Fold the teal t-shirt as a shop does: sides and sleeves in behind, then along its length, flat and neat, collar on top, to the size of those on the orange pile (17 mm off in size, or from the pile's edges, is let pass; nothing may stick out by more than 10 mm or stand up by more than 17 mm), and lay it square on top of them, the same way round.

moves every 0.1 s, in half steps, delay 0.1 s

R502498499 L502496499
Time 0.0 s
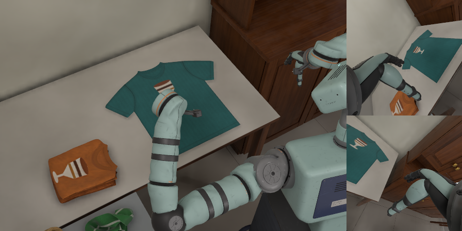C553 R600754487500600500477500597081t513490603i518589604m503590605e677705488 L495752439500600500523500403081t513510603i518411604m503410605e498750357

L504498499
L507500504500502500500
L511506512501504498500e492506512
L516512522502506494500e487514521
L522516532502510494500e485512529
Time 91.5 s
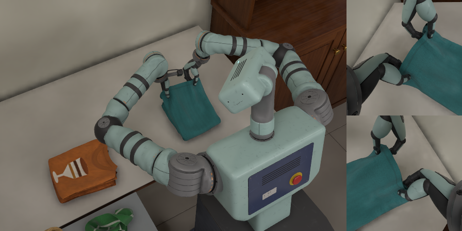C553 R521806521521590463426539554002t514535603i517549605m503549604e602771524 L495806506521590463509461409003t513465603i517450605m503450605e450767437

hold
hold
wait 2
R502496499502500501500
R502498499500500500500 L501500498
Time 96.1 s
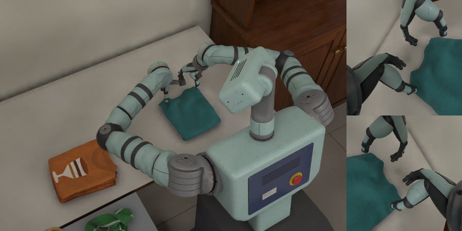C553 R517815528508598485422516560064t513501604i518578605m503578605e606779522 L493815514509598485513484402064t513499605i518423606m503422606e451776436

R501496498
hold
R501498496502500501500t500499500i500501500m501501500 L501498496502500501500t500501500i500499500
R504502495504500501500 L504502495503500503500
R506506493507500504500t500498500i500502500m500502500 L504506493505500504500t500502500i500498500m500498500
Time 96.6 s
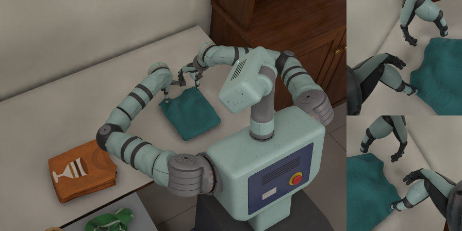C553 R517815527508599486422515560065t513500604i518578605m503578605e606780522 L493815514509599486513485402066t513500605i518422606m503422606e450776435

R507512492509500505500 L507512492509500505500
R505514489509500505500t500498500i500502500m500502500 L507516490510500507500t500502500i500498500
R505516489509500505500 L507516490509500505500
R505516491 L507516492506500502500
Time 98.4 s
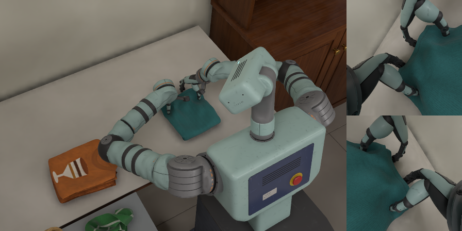C553 R519827525504600493421507561071t513498605i518581605m504581605e610788519 L495827511504600494514494401071t513503604i518419606m503420605e451785431

hold
hold
Rm499500500 Lm501499501
hold
hold
Rt500501499 Lm501498501
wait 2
Rt501501500
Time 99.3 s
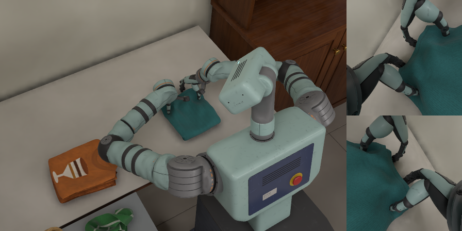C553 R519827525504600494421507561071t513497604i518581605m503581605e610788519 L495827511504600495514494401070t513502604i518419606m504420606e451785431

Rm501500500
Rt501503500i500498500m501498500 Lt500497500i500502500m500501500
R503500497m501497500 L503502497t500495501i500501500
Rt500505500i500496500m500496500 L504502495t500490501i500505501m500503500
R504500495t500507501m500498500 L504502493496500499500t501484501i500509501m500506500
R504500495t500512501i500493501m500497500 L502502492t501487500i500507500
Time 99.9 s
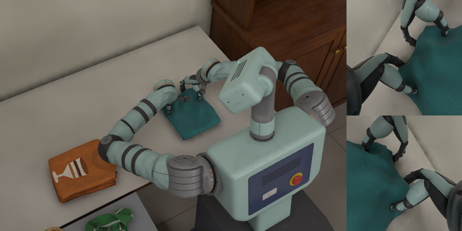C553 R519827524504600493421507561064t512501604i518577605m504578605e610788519 L495827511504600494514493401060t513495605i518425607m503420605e451785431

R504500495498500499500t501519500i499489500m500495500 L502502492t501485499i500508500m500507500
R504502495t501501500i500499500m500499500 L502502494t501485498i500509499m500508500
R501502496t501500500i500500499m500496500 L502502494498500499500t501486497i500510498m500510499
R501502496t501506500i500496500m500496500 L502502494t500488497i500510498m500511499
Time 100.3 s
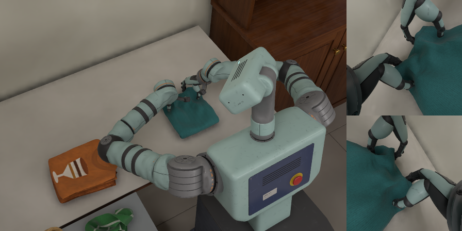C553 R520827524505600492421508561053t512507604i518572605m504575605e610788519 L495827510504600493514492401034t514480604i518435605m503430605e451784431

R504502495498502499500t501515499i500489500m500494500 L502502494498500499500t500494499i500507499m500509500
R506502493t502521497i500486499m500493499 L502500494498500499500t500498500i500503500
R504502493t502520497i500488498m500493499 L502500494498500499500t499504501i500499500m500501500
R504502495498500499500t502516497i500490498m500492499 L502500494498500499500t499509501i500496500m500498500
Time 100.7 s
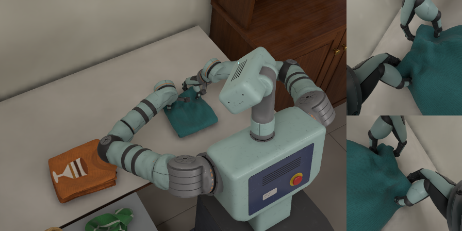C553 R520827523505599491422510562027t513522603i518558604m504566604e610788519 L496827509505600491514491401023t514475603i518440605m503438605e451784431

R503502497t501508499i500495499m500494500 L502500494498500499500t499511502i500495501m500497501
R501502496t501502500i500498500 L502500494496500499500t499508502i500498501m500499501
R502500494498500499500t500497501i500502501m500499501 L502500492t500506501
R504502493496500499500t500493502i500504502 L502502492499500498500t500499500i500503500m500503500
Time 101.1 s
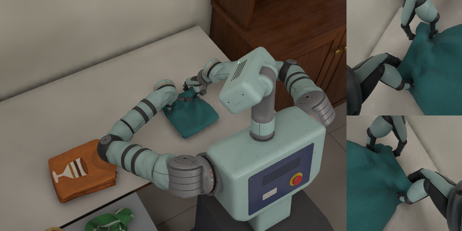C553 R521827522506599490422511561018t513528602i518556604m504561604e610788519 L496827508505599490514489402036t512485605i518436606m503436605e450784431

R504502493t500490502i500505501 L502502492497500497500t501492499i500504499m500502500
R504500495496500499500t500493502i500501501m500497501 L502502492t501484497i500509498m500504499
R504502495497500497500m500497500 L502502492494500498500t502479495i500512498m500505499
R504502495497500497500t500500501i500497500m500497500 L502500494495500496500i500510498m500505499
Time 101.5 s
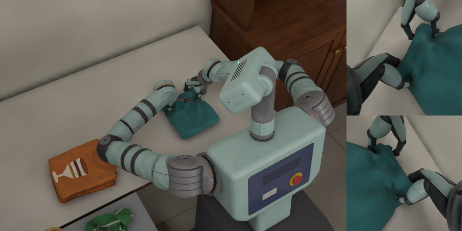C553 R521827521508599487422514561024t513522604i518559606m504559605e610787519 L496827507507599487513486402013t514469602i518446604m503441604e450784430

R504500495497500497500t500503500i500496499 L502500494495500496500t501488496i499508498m500505499
R504500495494500498500t501510498i500492498m500496499 L502500494494500498500t500492497i499507498m500505499
R504502493494500498500t502517495i499488497m500494498 L504498495494500498500t500492498
R504500495495500496500t502516495i499489497m500494498 L504498495493500496500m500504500
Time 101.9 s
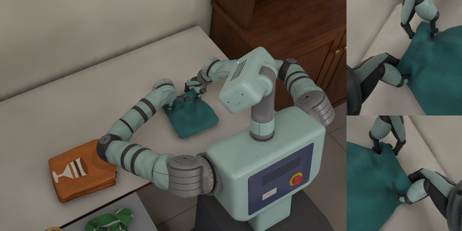C553 R522827520510598483422518560010t513530603i517551604m504554604e610787519 L497827506510598483513482403007t514466601i517448604m503445603e450783431

R504500495493500496500t502514495m500495498 L502498494493500496500t501492497i500508498
R503500497493500496500i500492497m500496499 L499498496493500496500t501491497m501504500
Li500509498m501504499
R501500496498500499500t501511496 Lm500504499
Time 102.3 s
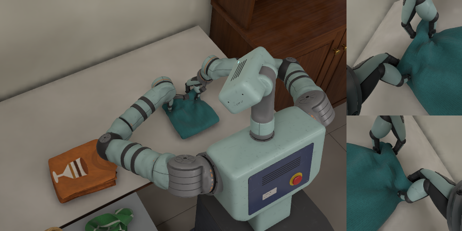C553 R522827520512597479423522560006t513532602i518550604m504551603e610786520 L497827505512597479513478403006t514465602i517448604m504446604e450782431

Rt501512496i500491497 Lt500490496i500510497m500505499
Rm500497500 Lt500489496
hold
Ri499490497m500496499
Rt501513495 Li499510497
Lt500488495
Lm500505498
hold
Ri499489496
Li500511496
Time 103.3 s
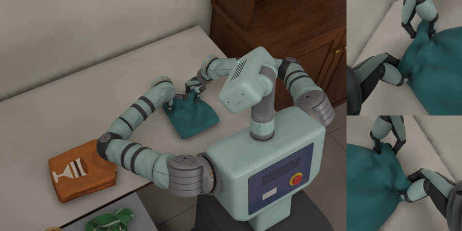C553 R522827520512597479423522560006t513532603i517550604m504550604e609786520 L497827505512597479513478403005t514466602i518449605m503448604e450782431

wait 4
R503496497 L503496497
R503492497 L503490497
R504484495498500499500 L501482496498500499500
R504474493 L502474494
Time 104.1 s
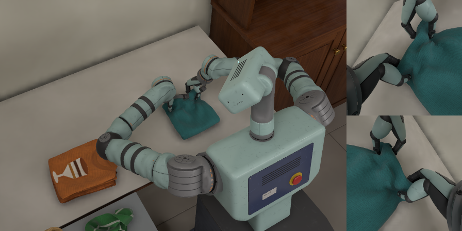C553 R523826519512597478423523559006t513532603i517550604m504550604e610785520 L497826505512597478513477404005t514466602i518449605m503448604e450781432

R504466493497500497500 L504468493498500499500
R504464493 L507464492497500497500
R505462491496500499500 L505460491497500497500
R505460491496498499500e496484505 L505460491496500499500
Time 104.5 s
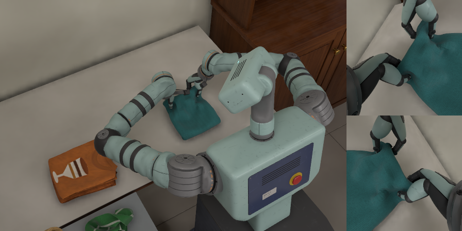C553 R524817518514596476423526559006t513532603i517550604m504550604e609780522 L498817503514596476512475404005t514466603i518449605m503449604e448776432

R506460493497500497500e494484505 L505460491496500499500
R506462493 L504462493497500497500
R504466493498500499500 L504466493
R502472492496500499500 L502472492498500499500
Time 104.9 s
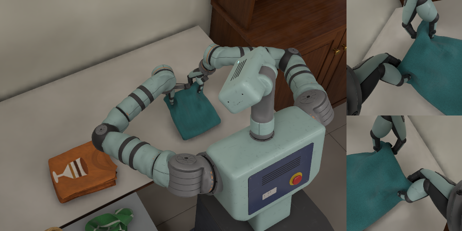C553 R524811516514596474423527558006t513532603i517550604m504550604e609776523 L499811502515596475512473405005t514466603i518449605m503449604e448771433

R502480494 L502480494
R503486497 L503486497498500499500
hold
hold
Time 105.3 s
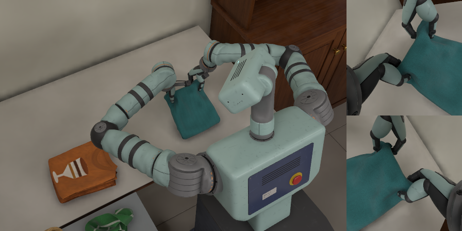C553 R525808516515595473424528558006t513532603i517550604m504550604e609774524 L499808501515595473512471405005t514466603i518449605m503449604e447769434

R501496498
hold
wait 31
R504490495502500501500 L502490494t500487495
R507480490504500501500 L505480491504500501500
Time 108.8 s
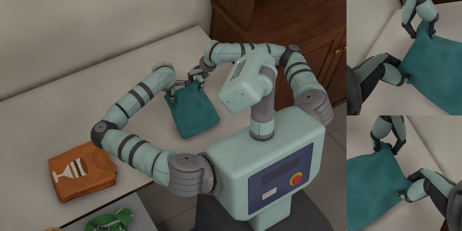C553 R525808516515595474424528558006t513532603i517550604m504550604e609773524 L499808501515595473512471405005t514466603i518449605m503449604e447769434

R509470484505500504500 L509468484505500504500
R510460480507500504500 L510460480507500504500
R513450479509498505500 L513452479509500505500
R513446477511498505500 L513446477510500507500
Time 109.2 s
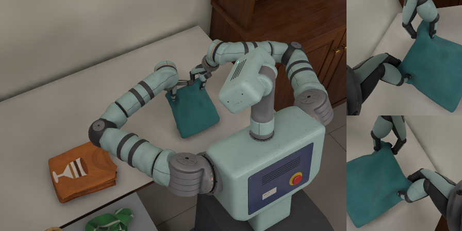C553 R526801513513597478423523559006t513532603i517550604m504550604e611768525 L501801498513597478513476404004t514466603i518449605m503449604e446763433

R513446479511500505500 L513446479510500507500
R512446483511500505500 L512448481511502505500
R508450486510500507500 L508450486511502505500
R505456489510500507500 L505454489510500507500
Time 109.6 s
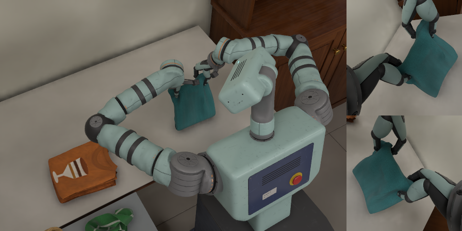C553 R529790509508599487422514561006t513532603i517550604m504550604e612759526 L503790494508599487513486402004t514466603i518449605m503449604e445755432

R504456493513500506500m500496499e498482501 L504456493512500508500e500482500
R504454493515500507500 L504456493514500508500e500484500
R502454492516500509500t502514495 L504454493516500509500
R502454492516500511500 L504454493516500509500
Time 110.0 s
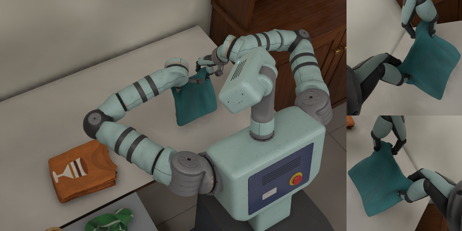C553 R529781508502600497421504562006t513532603i517550604m503550604e612754526 L504781493502600497514496401004t514465603i518449605m503449604e445749431

R504456493516500509500 L504456495516500509500m501505499
R504460495516500509500 L502460494516500509500
R503464497514500508500i500488496 L502464494514500508500
R504470495512500508500 L503470497512500508500i499511496m500505498
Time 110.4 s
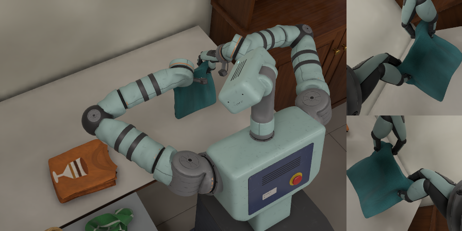C553 R529772507495599509422490561005t513532603i517551605m503550604e613749525 L504772493495599509513510401004t514465603i518449605m504449605e445744431

R502478494509500505500 L503478497509500505500t500487494
R501486496506500502500m500495498 L503484497505500504500
R501492498t501514494
L501496498
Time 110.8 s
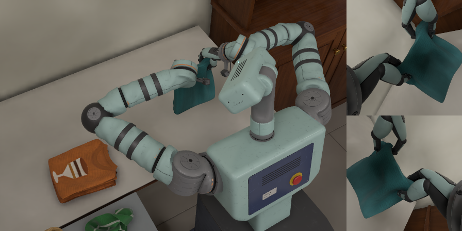C553 R530768507492599515422484561005t513533603i517551605m503550604e613746525 L504768493491598515513516402004t514465603i517449605m504449605e445742431

hold
hold
hold
hold
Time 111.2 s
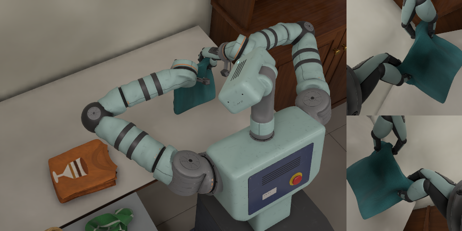C553 R530768507492599515422484561005t513533603i517551605m503550604e613746525 L504768493491599515513516402004t514465603i517449605m504449605e445742431

hold
hold
hold
hold
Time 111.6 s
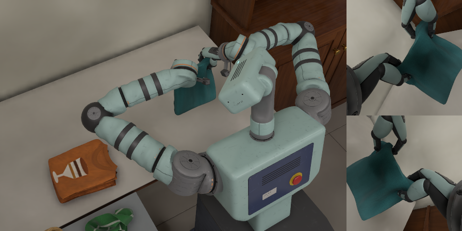C553 R530768507492599515422484561005t513533603i517551605m503550604e613746525 L504768493491599515513516402004t514465603i517449605m504449605e445742431

hold
hold
hold
hold
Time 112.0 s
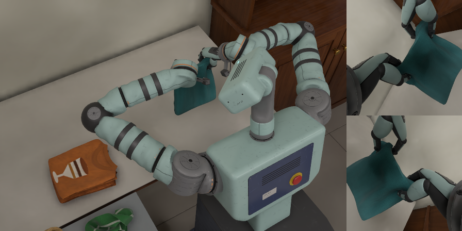C553 R530768507492599515422484561005t513533603i517551605m503550604e613746525 L504768493491599515513516402004t514465603i517449605m504449605e445742431

B500500505
B501501515
B502502527
B502502537
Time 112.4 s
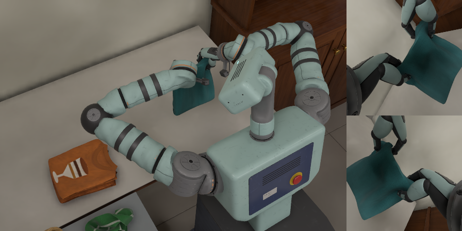C553 R525768506491599514419484557005t513533603i517551605m503550604e606746527 L500768490490599514517516403004t514465603i517449605m504449605e443742425

B502503547
B503504556
Lt501487495 B504504563
B504504569
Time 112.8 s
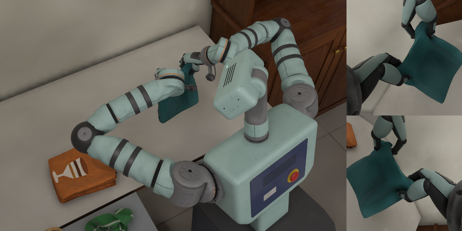C553 R508768498489599513412484545005t513533603i517551605m503550604e582746531 L486768479488599513531516406004t514465603i517449605m504449605e438742403

R501496498 B504504574
R501496496499500502500 B504505576
R503496497 B504505576
B504505576
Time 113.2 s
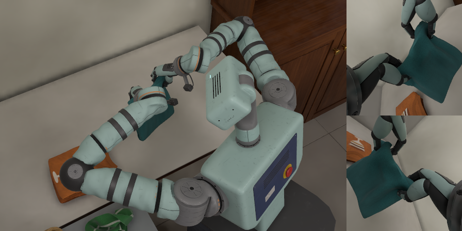C553 R481768478486599509404484521005t514533603i517551605m503550604e549747530 L465768454486599509554516417004t513465603i517449605m504449605e438742373

Li500511496 B503504573
B503504568
B503504562
Li499511496 B503503554
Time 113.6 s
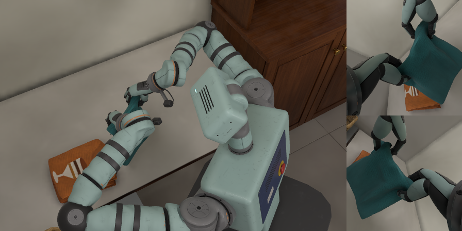C553 R464768457484599506401484500005t515533603i517551605m503549604e519747522 L453768430484599506570516430004t513466603i518450605m504449605e444742345

B503502545
B502502535
Rt500514495 Lt502486494 B501502524
B501501513
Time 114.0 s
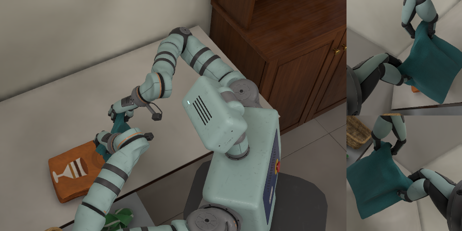C553 R457768445484599505402484490005t515533603i517551605m503549604e504747516 L449768417484599504577516438004t513466603i518450605m504449605e449742331

hold
Rt500515494i500487495
hold
hold
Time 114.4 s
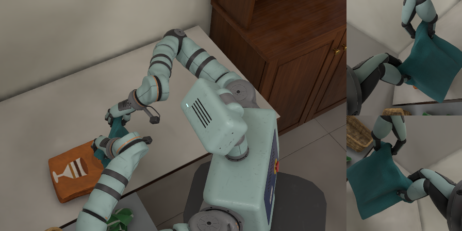C553 R456768444483599504402484489005t515533603i518551605m503549604e503747515 L448768416483599504578516439004t513466603i518450605m504449605e450742330

hold
hold
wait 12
R498496499 L500498500
R494496500501498502500 L496498499501498502500
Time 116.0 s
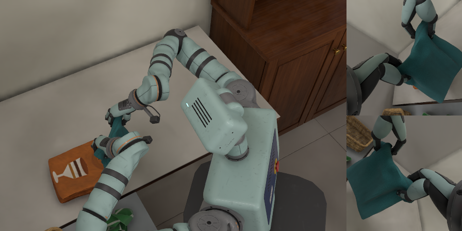C553 R456768444483599504402484489005t515533603i518551605m503549604e503747515 L448768416483599504578516439004t513466603i518450605m504449605e450742330

R485498500503494505500 L490496499503494505500
R477498499503492505500 L484496497503492505500
R470498502500490506500 L480498498500490506500
R464498502502488509500 L477500499500488506500t502486494
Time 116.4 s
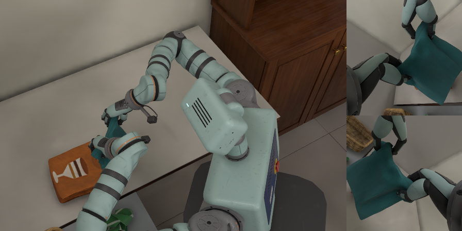C553 R451768444480598505403481484005t515533603i518551605m503549604e502751515 L445768416480598505580519443004t513466603i518450605m504449605e450742330

R460500502502486509500 L475498501502486509500
R456498501502484509500 L471498500503484511500
R454498501501484511500 L469498499501484511500
R452498500500484513500 L467498498501484511500
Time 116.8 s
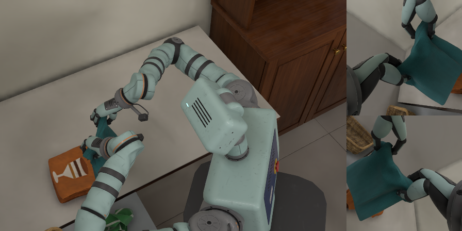C553 R441768445474596503407476473005t515533603i518551605m503549604e501759514 L438768416473596503584525452004t513466603i518450605m504449605e449742332

R452498500500484513500 L467498498501484511500
R452500500501484511500 L470500497501484511500
R452500500501484511500e492538485 L470500497501482511500
R455498497498484512500 L471500498499484510500m500506498
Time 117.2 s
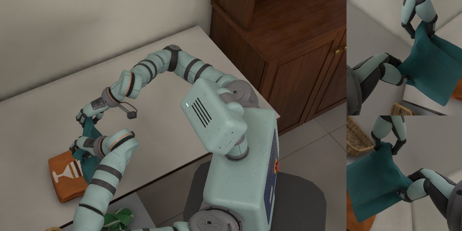C553 R430769445466594500413469462005t516533603i518551605m503549604e499766511 L430769415466594500588532463004t512465603i518450605m504449605e449742334

R459500496498484512500 L473498498499486510500
R461500497499486510500 L478498497499486510500
R466500494499486510500 L480498498499486510500
R466500494499486510500 L480500496499486510500i499511496
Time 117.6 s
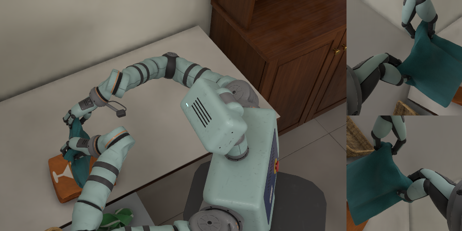C553 R420769444460591495420462452005t516533603i518551605m503549604e498770508 L424769415459591495589538473004t512465603i518450605m503449605e448742338

R464500493499486510500 L478502496499486510500
R464502493497486511500 L478504496499486510500
R465504492497486511500 L479504494497484510500
R463506491497486511500 L479504494497484510500
